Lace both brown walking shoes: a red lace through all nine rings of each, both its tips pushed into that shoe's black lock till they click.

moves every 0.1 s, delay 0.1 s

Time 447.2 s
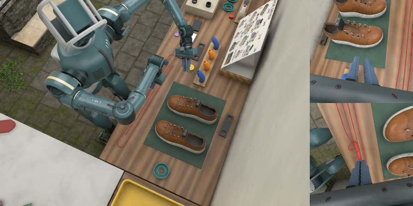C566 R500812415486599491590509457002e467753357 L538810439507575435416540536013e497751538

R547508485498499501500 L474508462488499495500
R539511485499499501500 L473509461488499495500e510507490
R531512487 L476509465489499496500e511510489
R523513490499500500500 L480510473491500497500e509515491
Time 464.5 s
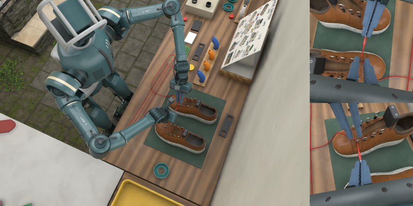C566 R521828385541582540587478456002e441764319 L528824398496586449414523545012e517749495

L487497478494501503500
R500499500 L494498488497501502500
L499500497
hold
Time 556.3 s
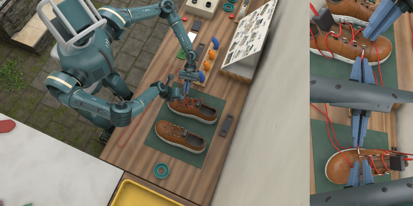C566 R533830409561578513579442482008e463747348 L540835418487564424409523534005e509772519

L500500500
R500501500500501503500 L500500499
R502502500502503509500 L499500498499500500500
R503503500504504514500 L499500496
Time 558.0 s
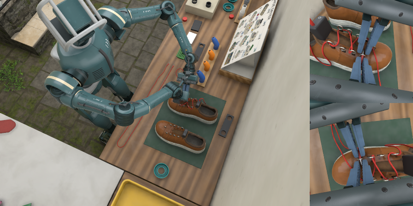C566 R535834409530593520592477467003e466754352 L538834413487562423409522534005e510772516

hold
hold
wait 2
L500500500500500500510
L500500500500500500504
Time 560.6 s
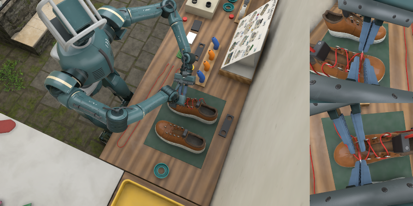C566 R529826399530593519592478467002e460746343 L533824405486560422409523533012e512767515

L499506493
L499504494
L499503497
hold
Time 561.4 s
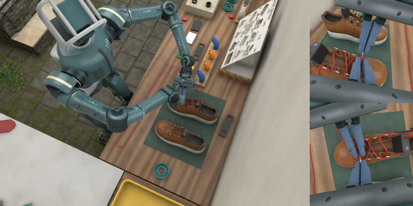C566 R529826399530593519592478467002e460746343 L532826403486560421409523533005e512769513

R500500500500500499500
hold
hold
hold
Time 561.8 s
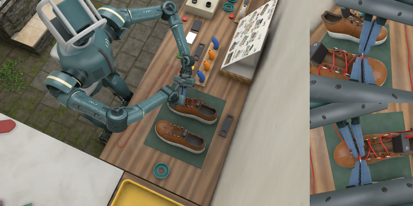C566 R529826399531593519591477467002e460746342 L532826403486560421409523534004e512769513

R501500500500500500510
R501500500500500500507
hold
hold
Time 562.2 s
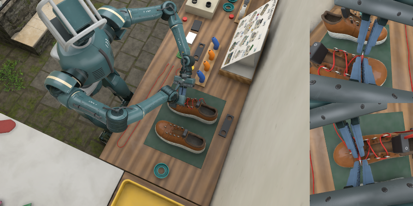C566 R530826399531593519591477467008e460746343 L532826403486560421409523534005e512769513

R498497499
R495491495
R495487492
R497492493501500497500 L501499500502500498500
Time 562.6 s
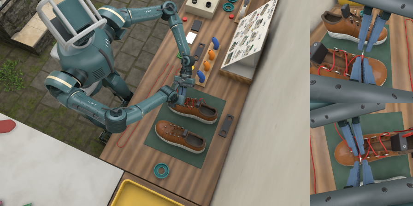C566 R528823397531593519591477467008e459744340 L532826403486560421409523534005e512769513

R500498495503500493500 L502499500504500496500
R501502496506501489500 L502498500508500493500
R501503497507501485500 L503498501512499491500e507466487
R501503497508501482500 L504497501513499490500
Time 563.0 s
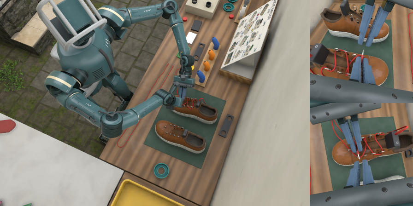C566 R528823395548584527585463464008e455744334 L533825403494571430411529536005e514760509

R502503499509500481500 L504497501514499490500
R502504500509500481500 L505498501514500489500
R502504500509500481500 L505497501515500489500
R503503499509500480500 L505497501515500490500
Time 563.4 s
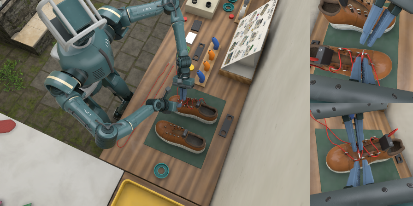C566 R529825396566566536575448458008e447757324 L535824404505583444416534542005e516746500

R504503498508501481500e469571484 L505497500514500491500e500484479
R504503499507501484500e468571493 L505498501512500493500e501495485
R504503499506501486500e466571503 L505498501510500494500e501498488
R503504498505501488500e466567511 L505499500508500495500e501498488
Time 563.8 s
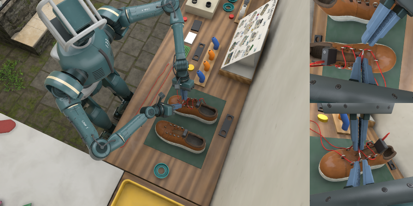C566 R530826396580544542560437451008e434787321 L537823404515590460420535548005e516741493

R502506496503501490500e471554514 L504499499507500496500e500497489
R503508495502501493500e480537514 L504502500505500497500
R503511497e488524511 L504508501
R502511499e494514508 L504511501
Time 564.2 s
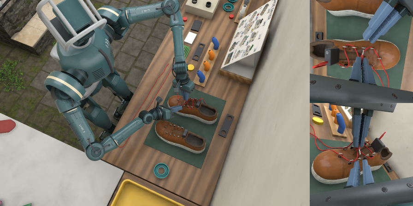C566 R531830395584534542553433448008e425804326 L539825404519592467421534551005e516741489

R501506499e497507504
hold
hold
L500500500
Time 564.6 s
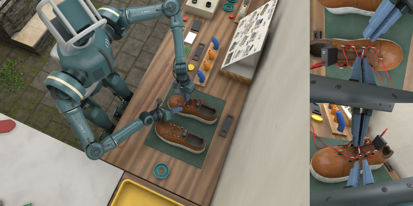C566 R531831394584534542553433448008e424805327 L539826404519592467421535551005e517742489

R501501501501498503500 L500501499
R502501502503496510500e516475490 L500503498498500501500
R504501501504494515500e525461487 L499504497497500502500
R504502502505493516500 L499504497
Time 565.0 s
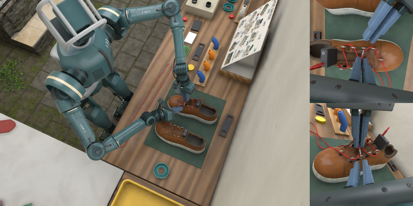C566 R532831395577542548564443449008e430796324 L539827403518592465421535550005e517743489

R503501501505494514500 L498504496
R503501501505496511500 L498503495
R503502501504497509500e520466502 L498502495
R504503502504497509500e514482505 L497502493499500500500
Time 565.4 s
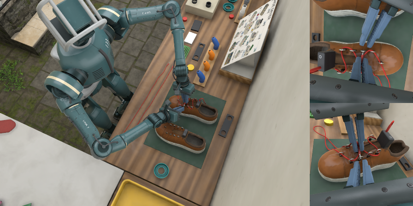C566 R534832395565551556576458450008e441778322 L538828402517592464420534550005e517744487

R504504502504496508500e506502506 L496502492
R502503503504497505500 L497502495
L499501498
hold
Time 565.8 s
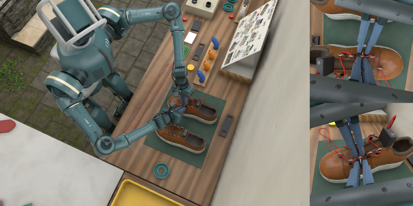C566 R535833396559553560580466451008e442780324 L537829399517591463420535549005e517744485

hold
hold
R500500500500500501492
hold
hold
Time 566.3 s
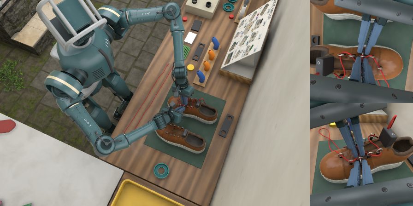C566 R535833396559554560581467451003e442780324 L537829399517591464420535549005e517744485

hold
L500500500500500500510
L500500500500500500505
hold
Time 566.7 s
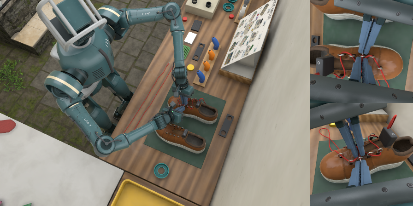C566 R535833396559554560581467451002e442780324 L537829399517591464420535549013e517744485

R498501496499500500500
R496503491497501501500
R494503489495502503500
R493501489493503504500
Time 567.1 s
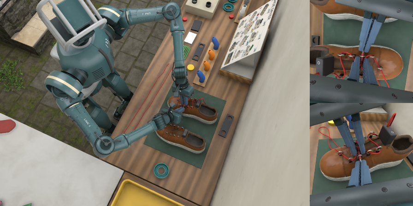C566 R533834393559557557581466451002e442776323 L537829399517591464420535549009e517744485

R493499489491504505500 L500500500
R492499488491504506500
R491498488492503506500 L499496501
R491496488493503505500 L498491503
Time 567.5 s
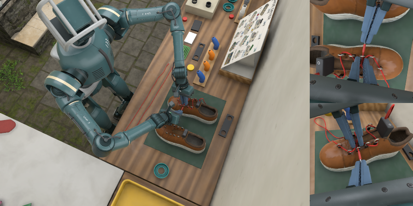C566 R530834388557567548580466451002e444765321 L537829399517591464420535549009e517744486

R491493489495502503500e497483496 L496487501497501502500
R490490491497501502500e495485495 L493486497493503505503
R491490493498501502500e493490494 L489490490490504506500
R494491496 L487494484489505507500
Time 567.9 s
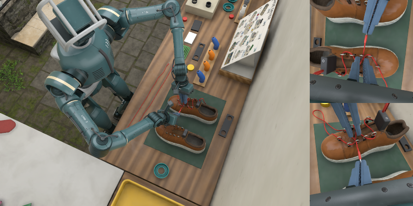C566 R526830384555572541581466451002e441759319 L535823399512589457420535549012e517744491

R497494498500500500500 L484497479490504506500
R498496500 L484498475492503505500
L487500481495503503500
L495500492
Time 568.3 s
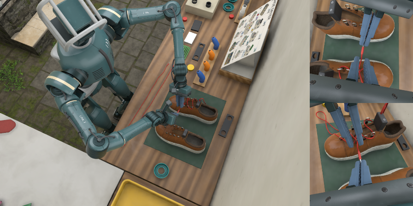C566 R525828383555573541581466451002e440758318 L528822389502583445420535549012e518749489

R500500500
hold
hold
L501502499499500501500
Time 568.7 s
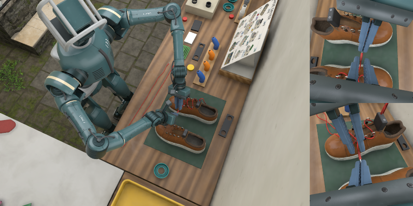C566 R525828383555573541581466451002e440758318 L528822389502583444420535550012e518750489

L501505497499500502500
L501507496
L500507495
L500505497
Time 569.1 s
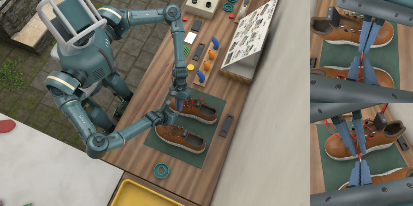C566 R525828383555573541581466451002e440758318 L528825387500583444420534549012e518752488

hold
hold
L500499500499500500488
hold
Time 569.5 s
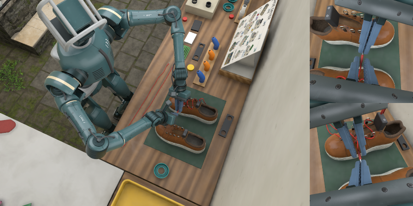C566 R525828383555573541581466451002e440758318 L528825387500582443420534549009e518752488

L500500500
hold
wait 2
R500500500500500500510
R500500500500500500507
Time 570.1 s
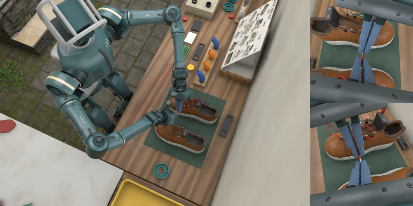C566 R525828383555573541581466451002e440758318 L528825387500582443420534549005e518752488

hold
hold
R498498498
R493494493
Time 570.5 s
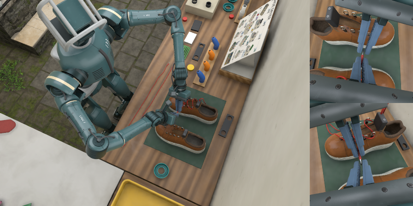C566 R524828382555573541581467451008e440758318 L528825387500582443420534549005e518752488

R491492490 L501498501
R494495494 L502492502500499501500
R498498498 L504481505499498501500
L508468509497496502500e497484518
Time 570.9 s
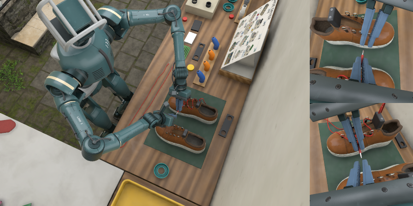C566 R522826380555573541581466451008e436756316 L529820389500581442418534547005e518751490

R500500500 L510457511496495503500
L512451513495495503500
L513450514495496502500
L513450515494497501500
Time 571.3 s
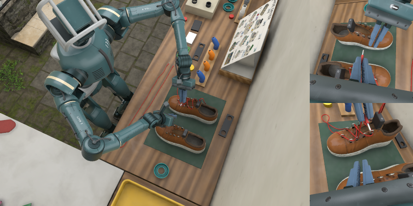C566 R522826380555573541581467451008e436756316 L535798395502577436414534538005e516744500

L512451515494498499500
L512452517494499497500
L513451518494500496500e490489523
L513451519493500495500
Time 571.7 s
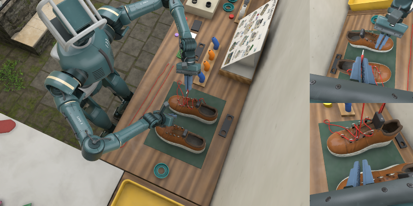C566 R522826380555573541581467451008e436756316 L540777402506570429416542534005e512740511

L514450520493499495500
L514451521493499494500
L515451522492499494500
L516453524492499495500
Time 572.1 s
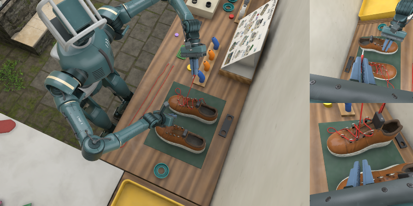C566 R522826380555573541581467451008e436756316 L546756412513561422419552527005e507738520

L518455526492499495500
L520458529491498495500e489500518
L521459531490498495500
L521460532490498495500
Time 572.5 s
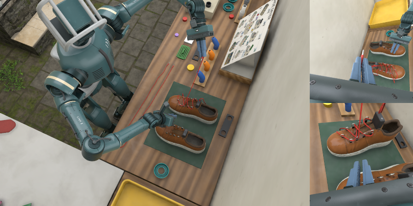C566 R522826380555573541581467451008e436756316 L553740423519550416422560519005e503739527

L518461527491498496500
L512461517493498497500
L506463507495499498500
L501469501496499499500
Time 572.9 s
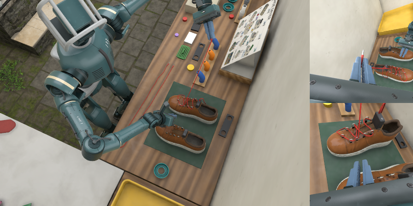C566 R522826380555573541581467451008e436756316 L559723431522540411425565510005e502738528

L499484501498499499500
L496511503501500500500
L493533505503501501500e493510514
L491545505503501501500e490513518
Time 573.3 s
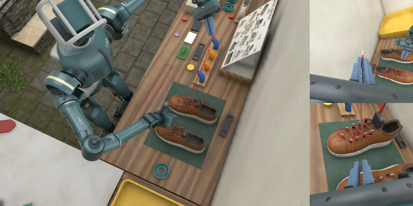C566 R522826380555573541581467451008e436756316 L557728433523541411425565511005e500739531

L489549505503501502500e491517517
L489553506504501503500e492519515
L490554505505502504500e492516513
L491555504505502504500
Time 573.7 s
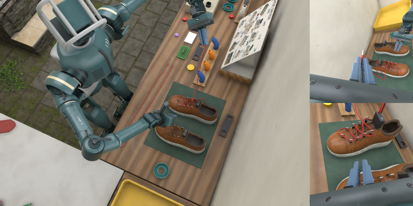C566 R522826380555573541581467451008e436756316 L553748435520546413423562515005e497746538

L493556503504502504500
L496556501503502504500
L499556499503501505500
L499555496503501505500
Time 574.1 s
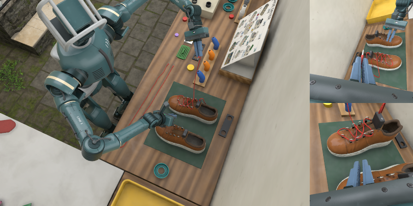C566 R522826380555573541581467451008e436756316 L551775435514552416419555520005e496752539

L499555494502502504500e506508494
L499555493502501504500
L499554492502501505500
L499553490502501505500
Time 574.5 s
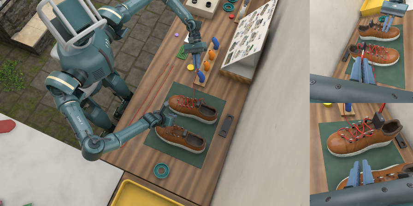C566 R522826380555573541581466451008e436756316 L551795432509554417416550523005e499757536

L502551486502501504500
L506548480502501504500
L508543477502501504500
R502500502499500499500 L506532479501501503500
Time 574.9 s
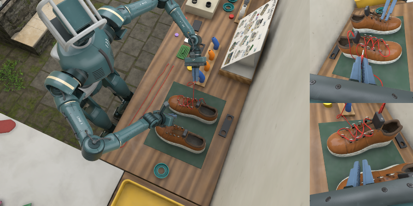C566 R522826380555573541581467451008e436756316 L553816424504557418414543526005e506765526

R505499506495499497500 L503521484500500502500
R510498513489497495500 L500512489499500502500
R515497518485496493500 L498507493498500502500
R519496522483496492500 L498505495497500502500
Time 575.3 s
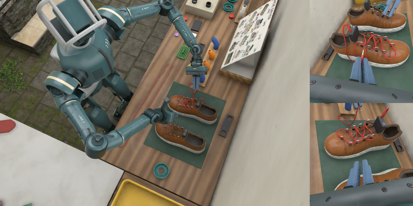C566 R527825386560574531579452462008e442756320 L553823418501556417412541526005e509769521

R519495523481496492500 L497504496497500502500
R520495524480496492500e529494529 L497503496498500502500
R520495525480496493500e529492533 L497503496498500502500
R520496525480495494500e528492537 L497504496497500501500
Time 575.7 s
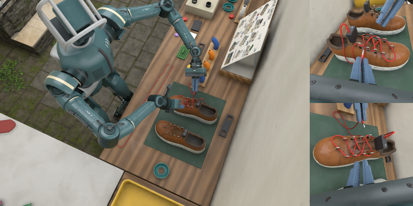C566 R535823395566574516575437481008e455754332 L552824416500553415411539524005e509771520

R519497524482496495500e525493538 L496506497497500501500
R516496520487497496500 L497505497
R511500514492498498500 L497507496
R507507508 L497511495
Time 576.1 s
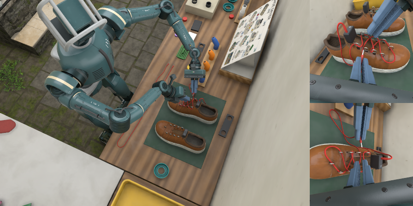C566 R541822404569572504572431498008e463752346 L551827415500551414411539523005e508775519

R504511505 L498511496
L499506498
hold
hold
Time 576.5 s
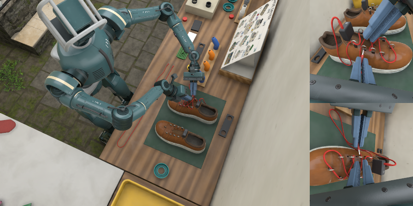C566 R542825405569572504572431499008e464754348 L550830414500551414411539523005e509776518

R501501499504503506500 L499500498499501501500
R502503499508506512500 L499500497497502501500
R503503499509507514500 L499499496498502501500
R503504500508506513500 L499499496499501501500
